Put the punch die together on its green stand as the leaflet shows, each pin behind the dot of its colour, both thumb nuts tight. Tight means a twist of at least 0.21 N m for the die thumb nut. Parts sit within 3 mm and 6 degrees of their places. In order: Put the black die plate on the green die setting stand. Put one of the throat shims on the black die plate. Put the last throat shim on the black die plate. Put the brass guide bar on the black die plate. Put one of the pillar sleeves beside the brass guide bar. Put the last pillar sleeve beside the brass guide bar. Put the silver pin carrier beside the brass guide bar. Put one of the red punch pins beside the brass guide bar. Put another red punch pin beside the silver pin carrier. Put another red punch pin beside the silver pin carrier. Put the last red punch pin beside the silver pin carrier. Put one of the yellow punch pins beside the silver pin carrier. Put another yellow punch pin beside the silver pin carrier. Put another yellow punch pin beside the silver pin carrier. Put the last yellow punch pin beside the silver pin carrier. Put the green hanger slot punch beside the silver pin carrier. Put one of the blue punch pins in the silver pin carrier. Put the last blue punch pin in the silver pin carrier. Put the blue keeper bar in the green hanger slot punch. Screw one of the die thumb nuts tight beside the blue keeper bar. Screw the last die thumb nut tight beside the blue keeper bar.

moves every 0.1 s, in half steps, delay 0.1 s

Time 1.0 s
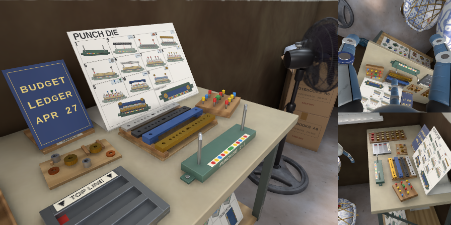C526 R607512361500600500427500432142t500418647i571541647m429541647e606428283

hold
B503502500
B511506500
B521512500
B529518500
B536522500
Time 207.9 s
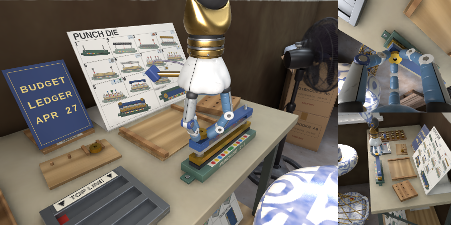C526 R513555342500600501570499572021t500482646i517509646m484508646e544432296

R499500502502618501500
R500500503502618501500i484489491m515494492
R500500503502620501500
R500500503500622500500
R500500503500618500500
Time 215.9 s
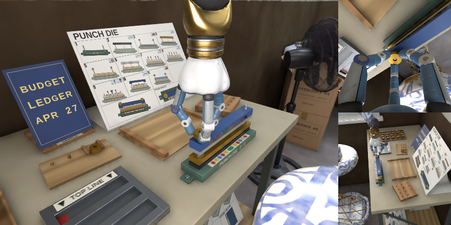C526 R513556343500600502586501449021t500482646i516509646m484509646e537434290

R501500498500574500500
R501500498500540500500
R501500498500514500500
hold
hold
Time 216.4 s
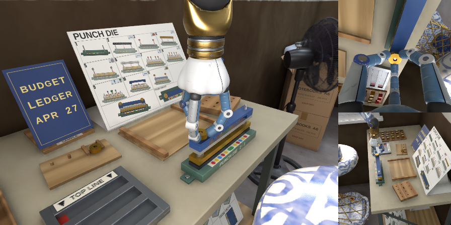C526 R513556343500600502555502416021t500482646i517509646m484509646e532436286

R501500498500496500500t500506497i492497496m508496496
R501500498500488500500t500501500i499500500m501500500
R501500498500466500500t500499500i501500500m499501500
R500500500498442499500t500499500i501501500m499501500
R500500500500414497500t500498500i502501500m499502500
R500498500501392498500i502501500m498502500
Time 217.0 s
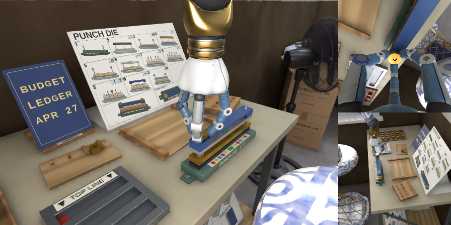C526 R513556343500600501573501432025t500479647i518510646m482509646e534435288

R500498500500382500500t500498500
R500498500500380500500
R499500502500380500500
R500500500500382497500t500499500
R500498500500380497500i501501500m499501500
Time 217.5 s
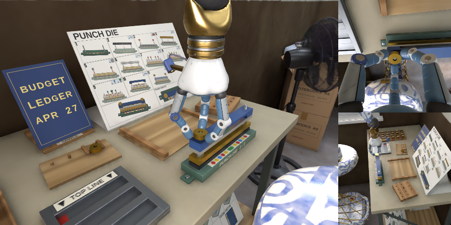C526 R513556343499600502595500531030t500477646i520511646m480511646e541433294

R500498500500380500500t500499500
R502500501500382500500
R500500500500382497500
R500500500500382497500
R500500500498382499500
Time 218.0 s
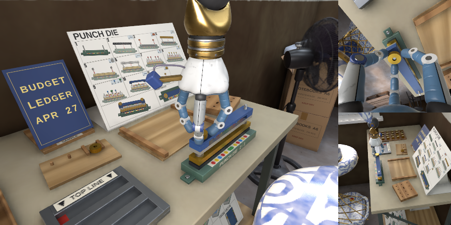C526 R513556343500600502514498599032t500476647i521512646m479512646e545432297

R500500500498380499500
R499498502501380498500
R499498502501382498500
R500500500500380497500
R500500500498380499500
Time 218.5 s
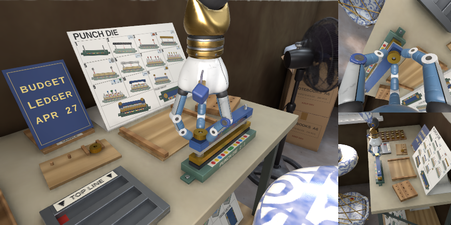C526 R513555343500600502418499557032t500476647i521512646m479512646e548432300

R500500500498380499500
R500500500501380498500
R500500500501382498500
R501498498500382497500
R502498501500382497500
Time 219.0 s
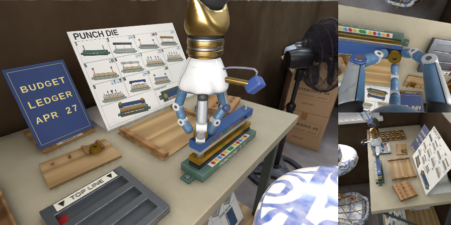C526 R513556343500600502413500451032t500476647i521512646m479512646e550432302

R500500500501380498500
R500500500501380498500
R500500500500382497500
R500500500498384499500e502500504
R500500500498400499500
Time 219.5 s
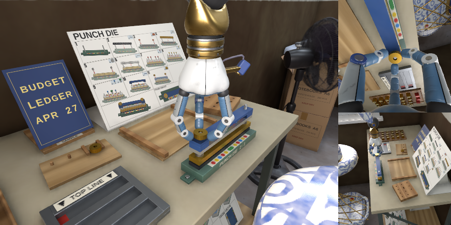C526 R513555343500600502504502400032t500476647i521512646m479512646e553432305

R500500500500426500500
R502500501500460500500
R500498500500484500500
hold
R500500500
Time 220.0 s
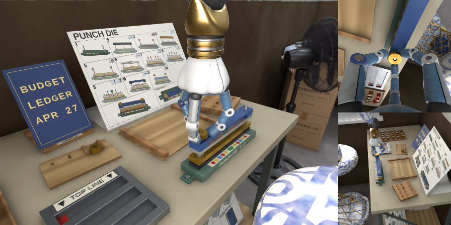C526 R513555343500600501558501418032t500476647i521512646m479512646e553432305

R500500500500502500500t500503500i498499500m502499500
R500500500500504500500t500505500i496498500m504498500
R500500500500512500500
R500500500502532501500t500505500i496498500m504498500
R500500500502556501500t500500499i501501500m504497500
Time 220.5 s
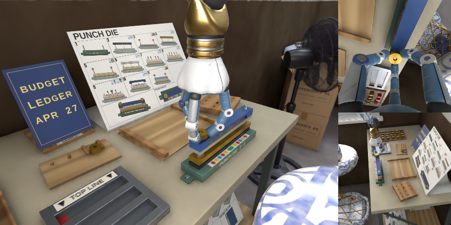C526 R513556343500600501554501416026t500480647i519511646m482511647e553432305

R501500498499586502500t500502499i497499499m503498499
R500500500499606502500t500507497i490496495m508494495
R500500500499618502500t500512495i483492492m513490492
R500500500499620502500t500513494i482491491m514489491
R500500500500618500500
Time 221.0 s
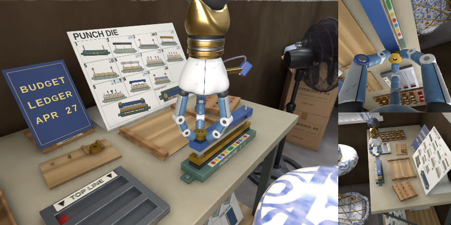C526 R513556343499600501476501403022t500482646i518510646m485510646e552432304

R500498500500622500500i484491492
R500498500500622503500i485491492
R500500500500620503500
R500498500499620502500
R499498502499620502500
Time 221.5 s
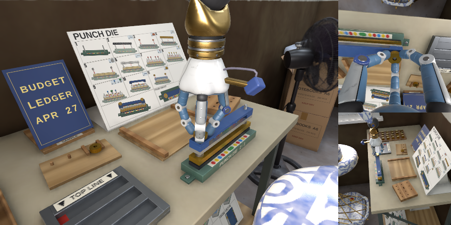C526 R513556343500600502402500478021t500482646i517510646m485510646e550432302

R498500499500620503500
R498498499502618501500
R500498500499618502500e485502486
R500500500500620503500
R500500500502618501500
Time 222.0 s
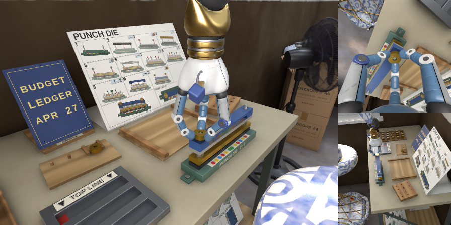C526 R513556343500600501438499578021t500482646i517509646m485510646e547432299

R499498502502620501500
R499500502500620503500m513489492
R500500500500622503500
R500498500500620503500
R497500500500618500500
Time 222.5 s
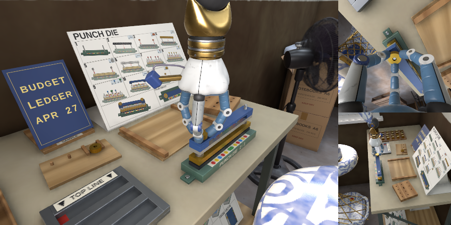C526 R513556343500600501543499590021t500482646i516510646m484510646e544432296

R499500502500618500500
R500500500502622501500
R500500500502620501500
R500500500500618503500
R500500500499620502500e471510476
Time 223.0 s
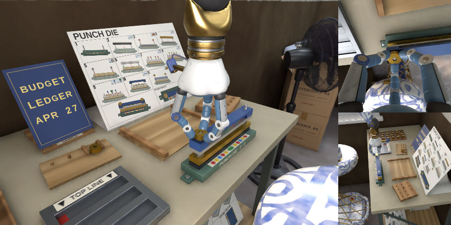C526 R513556343500600501600500502021t500482646i516510646m484510646e539433293

R500500500500618500500i486490492
R500500500500596500500
R500500500500572500500
R499500502500542500500
hold
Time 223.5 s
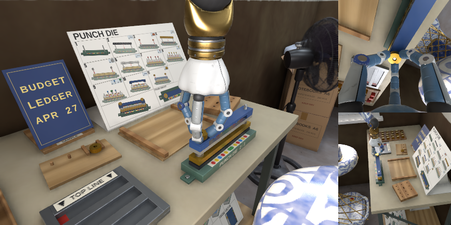C526 R513556343499600501560501420021t500482646i517509646m484510646e533436287

hold
R500500500500496500500t500509496i489492494m510491494
R500500500500488500500t500503499i496497499m503497499
R500500500500466500500t500499500i501500500m499500500
R500500500501442498500t500499500i501501500m499501500
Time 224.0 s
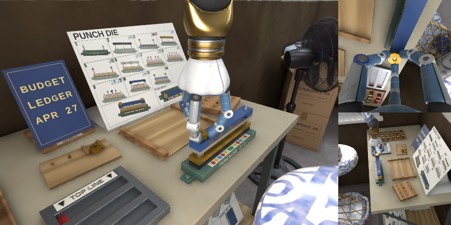C526 R513556343499600501558501418022t500481646i517510646m484510646e532436287

R500500500501412498500t500498500i502500500m499501500
R500500500498392499500t500498500i502501500m499502500
R500500500498384499500m499502500
R499498502501380498500i500500499
R500498500501378498500t500499500m499500500
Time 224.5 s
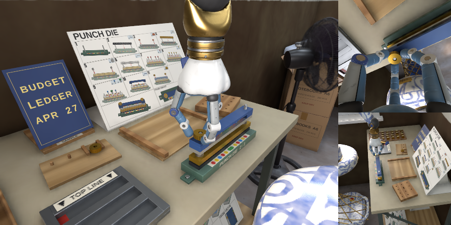C526 R513556343500600501599500486028t500478646i520511646m482512646e538434292

R500498500500380500500t500499500i501500500m498500500
R500500500498382499500t500499500
R502500501500382497500t500499500
R500500500501380498500
R500498500500380500500
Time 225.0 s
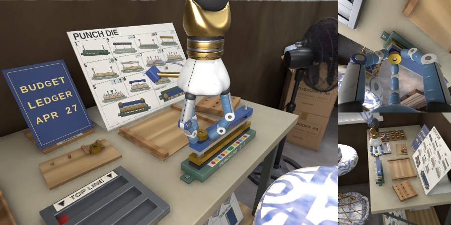C526 R513556343500600502556499583031t500477646i520511646m480512646e543432296

R500498500498380499500
R500500500500380497500
R500500500500382497500
R500500500498380499500
R500500500498382499500
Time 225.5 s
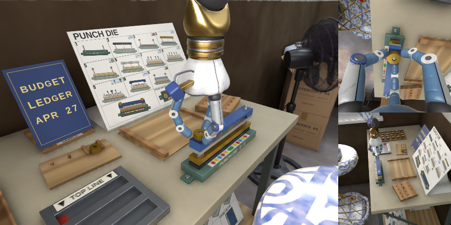C526 R513556343500600502450499586031t500477646i520511646m480512646e547432299

R500500500501382498500
R500498500501382498500
R502498501500380497500
R500500500500380497500
R500500500500380497500
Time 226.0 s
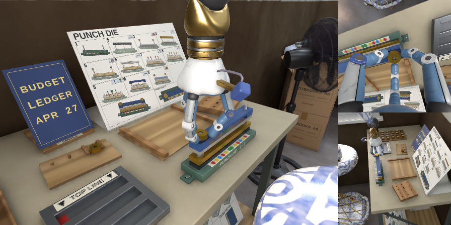C526 R513556343500600502400500494031t500477646i520511646m480512646e549432302

R500500500500380500500
R500500500500382500500
R500500500500382497500
R500500500500384497500
R500500500501402498500
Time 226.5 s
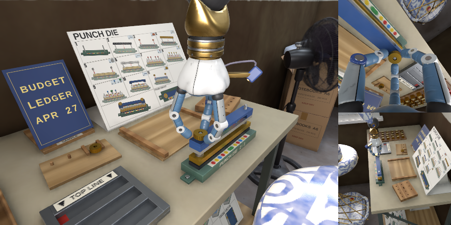C526 R513556343500600501462501408031t500477646i520511646m480512646e552432304

R500498500500426500500
R500498500500460500500
R500500500500486500500
hold
hold
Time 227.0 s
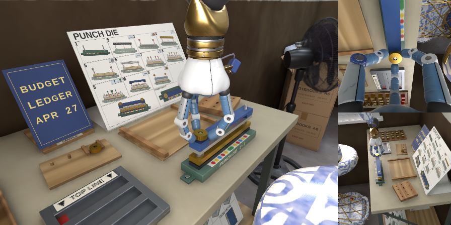C526 R513556343500600501517501402031t500477646i520511646m480512646e553432305

R502500501500504500500t500505500i496498500m504497500
R500500500500512500500
R500500500500532500500t500505500
R500500500500556500500t500500499i500501500m504498500
R500500500500582503500t500504499i494498498m505497498e488500489
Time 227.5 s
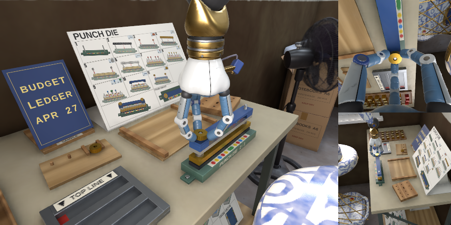C526 R513556343500600501506501400025t500480647i519510647m483510647e553432305

R500500500500602503500t500513494i483492491m516490491
R498500499499610502500t500521489i473486483m525485482
R500500500499612502500t500523487i471485481m527483480
R500498500500612500500
R498498499500612500500t500521488i471488482
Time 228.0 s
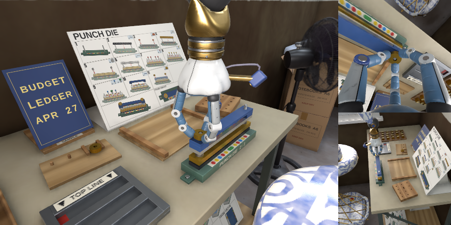C526 R513556343499600501424500435020t500483646i518507646m485510646e550432303

R497498500500614503500
R497498500500614503500
R497498500500612503500
R497498500500614503500
R497498500500614503500i471490482m525482481
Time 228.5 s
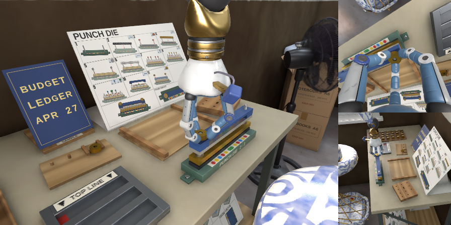C526 R513556343500600501405499532020t500483646i518506645m486510646e548432301

R497498500499612502500
R497498500499602502500i470492482m523480482
R497498500502586501500i469493482m522478482
R497498500502570501500t500522488i469494482m520476482
R496498502500558503500i468494482m519475482
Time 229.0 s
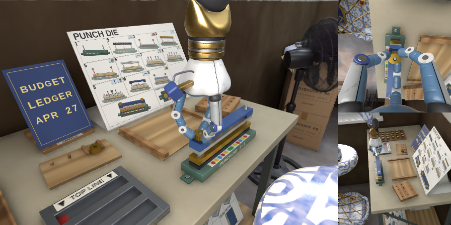C526 R514556342500600501471499596021t500482646i519505645m489514645e546432299

R496498502499542502500i468495482m518473482
R496498502500528500500
R500500500500500500500i468496482m517472482
hold
Ri467496482m517470481
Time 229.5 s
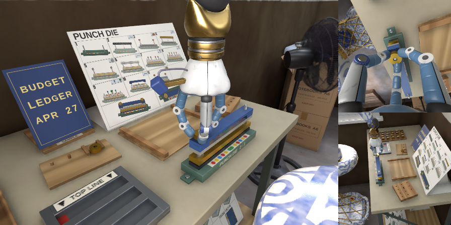C526 R514556342500600501500499600021t500483646i518505645m489514645e545432298

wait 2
Rt501521488i470494483m517472482
Rt500511495i486496494m510486493
R498500499503502500500t500499500i500499500m500500501
Ri501500500m499500500
R500498500t500499500i501501500m498500500
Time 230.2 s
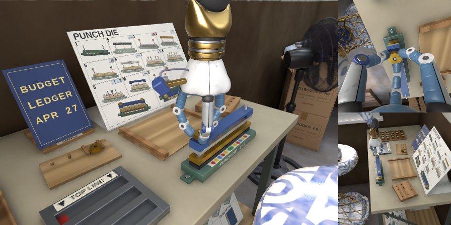C526 R514556342500600501498499600022t500482646i519507646m488515646e546432298

R500488500t500498500i501502500m498500499
R499476502500500500500t500497500i502502500m497500500
R486468505500492500500t500492500i506505500m490501500
R468468509500480500500i505505500m490500500
R440486517500462500500i503505500m492500500
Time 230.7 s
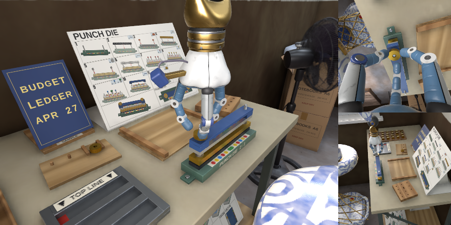C526 R513552343500600502496498600031t500477646i522509646m483516646e548431297

R418506524498444499500m496499500
R409520529498432499500
R409524529499426502500
R408526526499422502500
R408530526499420502500
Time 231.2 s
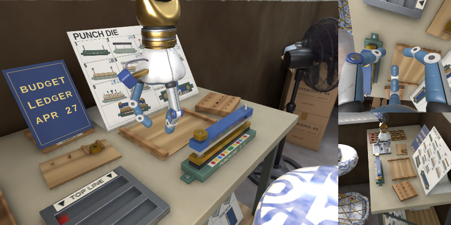C526 R492553349500600501447499585041t500472646i525514646m475515646e535437303

R411532526500422503500
R413534527500422503500
R413536527502426501500
R414538526502430501500
R425536524500440503500
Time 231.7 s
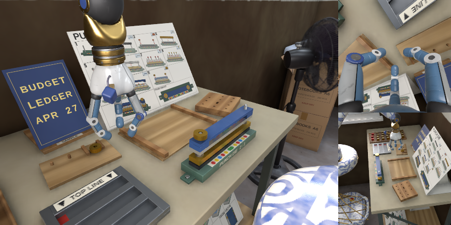C526 R468562355500600500404501528041t500472646i525514646m475515646e520451315

R440532520500454503500
R458528513502468501500
R472522507502480501500
R488510503
hold
